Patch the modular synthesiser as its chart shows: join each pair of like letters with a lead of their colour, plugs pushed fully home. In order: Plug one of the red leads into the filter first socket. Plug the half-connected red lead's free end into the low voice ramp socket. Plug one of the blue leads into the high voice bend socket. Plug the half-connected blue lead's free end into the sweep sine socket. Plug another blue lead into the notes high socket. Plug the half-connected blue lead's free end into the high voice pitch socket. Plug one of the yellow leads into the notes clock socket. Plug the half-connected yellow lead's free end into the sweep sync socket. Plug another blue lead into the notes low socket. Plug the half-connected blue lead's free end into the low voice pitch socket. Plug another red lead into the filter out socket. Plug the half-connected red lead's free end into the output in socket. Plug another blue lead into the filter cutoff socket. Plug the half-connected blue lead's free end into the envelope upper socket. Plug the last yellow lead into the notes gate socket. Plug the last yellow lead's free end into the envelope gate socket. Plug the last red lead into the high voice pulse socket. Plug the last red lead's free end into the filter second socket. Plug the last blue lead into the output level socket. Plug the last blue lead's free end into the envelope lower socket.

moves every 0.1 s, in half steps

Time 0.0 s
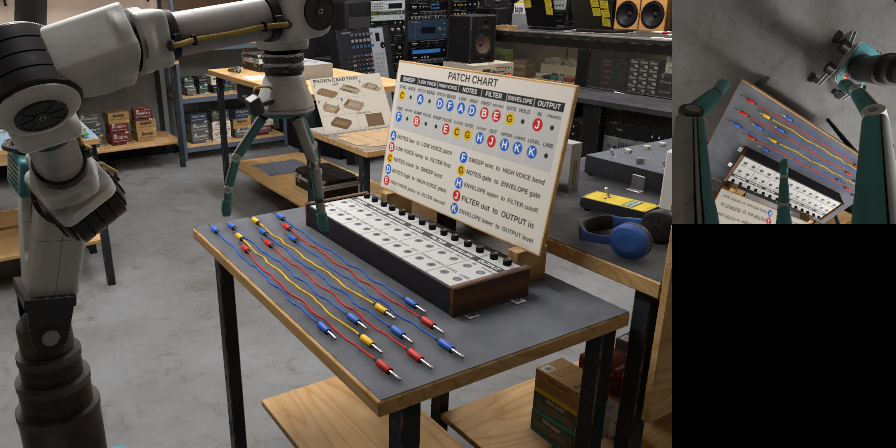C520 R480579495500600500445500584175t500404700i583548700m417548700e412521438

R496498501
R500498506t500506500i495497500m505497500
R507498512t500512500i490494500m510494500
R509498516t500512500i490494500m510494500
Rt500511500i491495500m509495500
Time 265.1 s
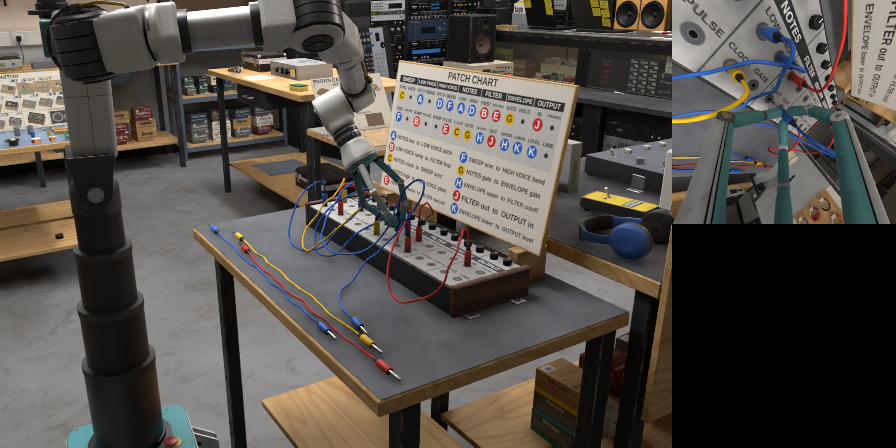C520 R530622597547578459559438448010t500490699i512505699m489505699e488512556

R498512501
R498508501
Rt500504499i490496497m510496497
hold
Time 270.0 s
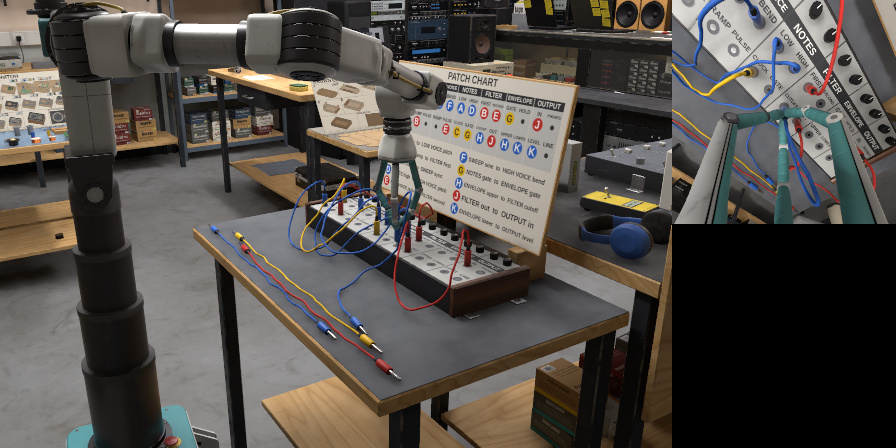C520 R531623597501600501575500434003t500495698i507503699m490504698e487521524

Ri491498497m509498498
Ri491496497m508497498
hold
hold
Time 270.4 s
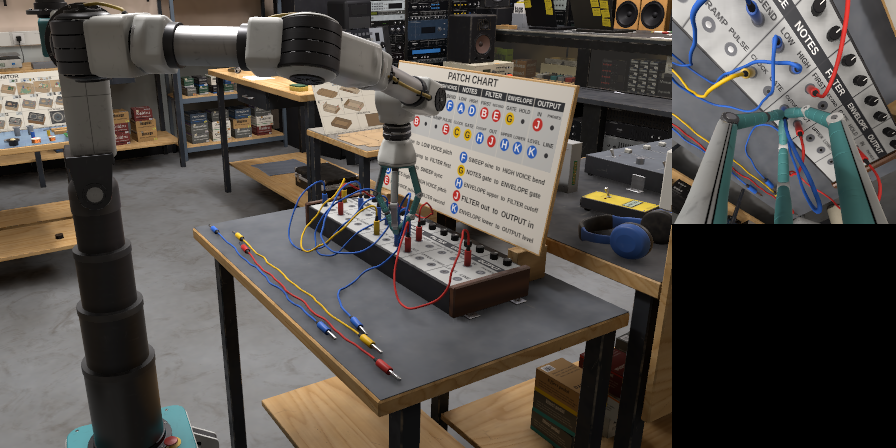C520 R531626597501600500575500434003t500495698i507503699m490504699e487522525

hold
R498512494499500503500
Ri493497498m507497498
R499508496t500502499i497499499m503499499
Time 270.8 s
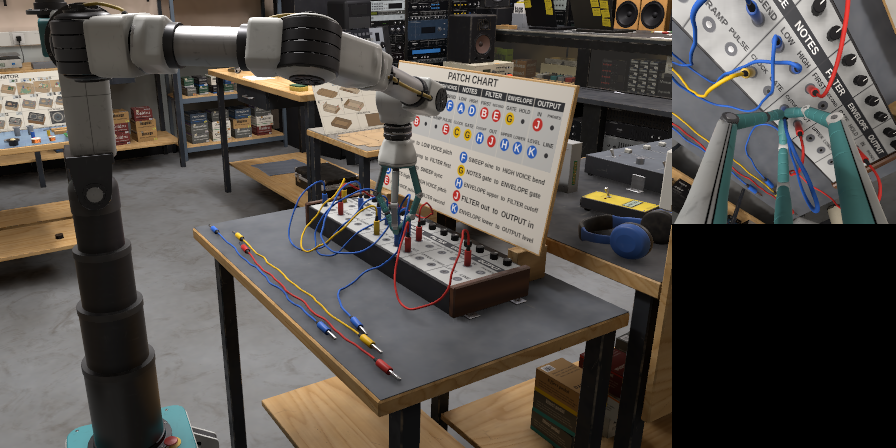C520 R531626597500600501575500434003t500494698i507503699m490504698e487522525

R497502497t500499500i500501500m499500500
R497496497t500499500i501501500m499501500
R497490497t500498500i502502500m498501500
R497472497t500498500i502502500m498502500
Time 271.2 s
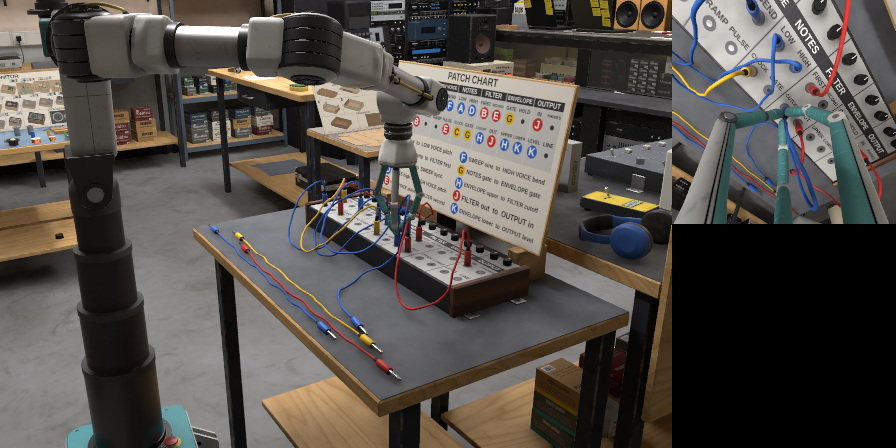C520 R531626597500600500575500434007t500492699i509503699m489505698e487522525

R497452497t500494500i505504500m495503500
R495422498t500490501i507505501m494504501
R490400496499502498500m496503501e493450477
R480388482498508494500m499502501e488436464
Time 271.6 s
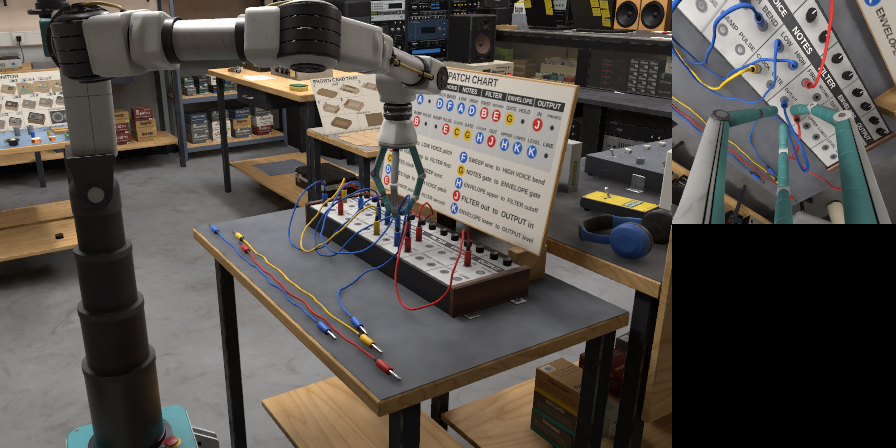C520 R531613595501600500575500434024t500482699i516509700m483509699e487517522

R468390468496516491500
R455410453493526488500
R450432445491536482500
R445456438490540480500
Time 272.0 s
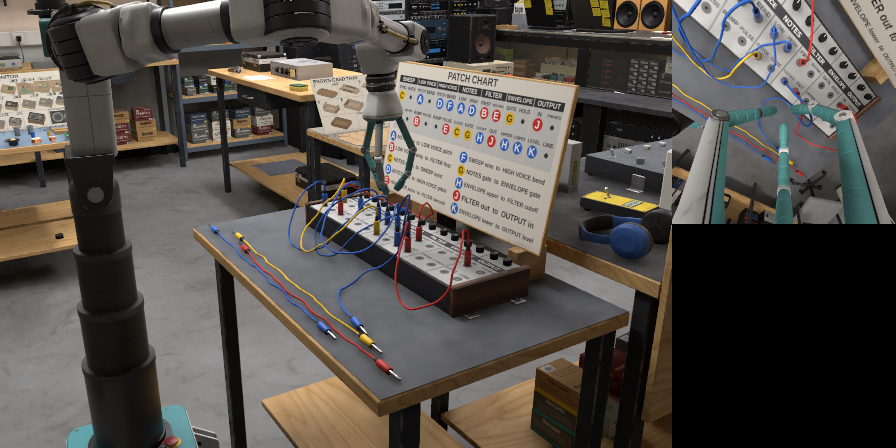C520 R524599587509600496563491423025t500481700i516509700m483509700e483506513

R444470436489542478500
R443480433489542478500
R442488431489544478500
R442496431489544478500e476484458
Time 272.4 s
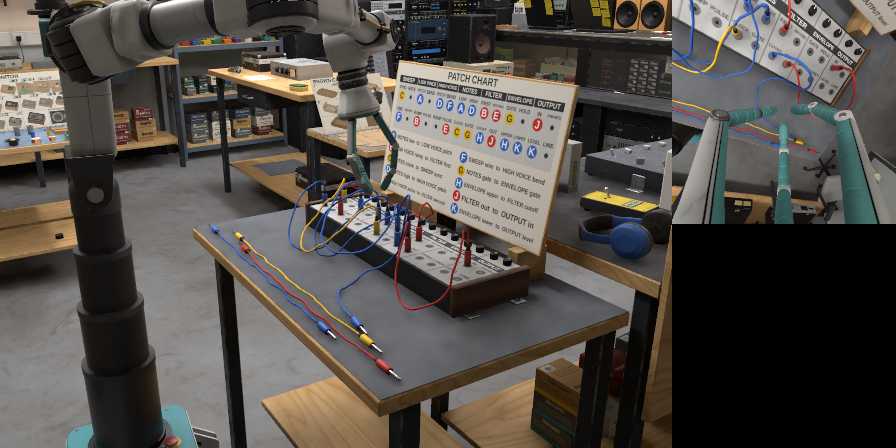C520 R516595575519597487541480411025t500481700i516509700m483509700e479501504

R444500430488544477500e479486465
R446506429488544477500e482490473
R450510430488544477500
R454516428489544478500
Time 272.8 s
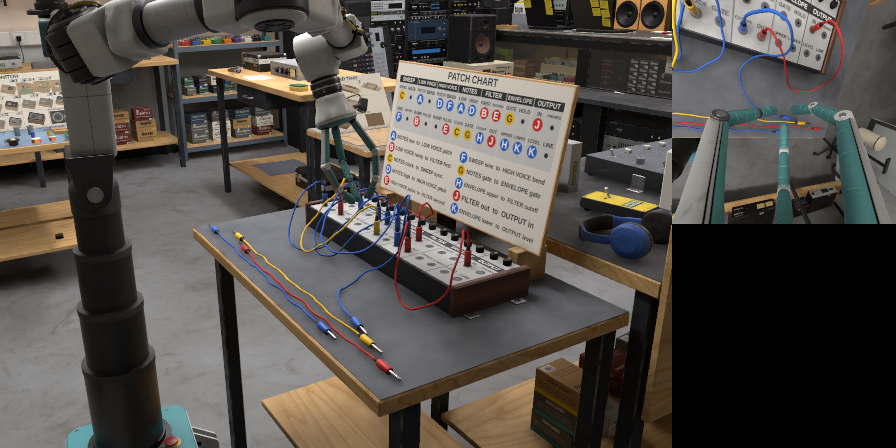C520 R509596564527593477517472406025t500481700i516509700m483509700e475499498

R458524428489542478500
R465534430489542478500
R472542431488542477500
R480550435488544477500
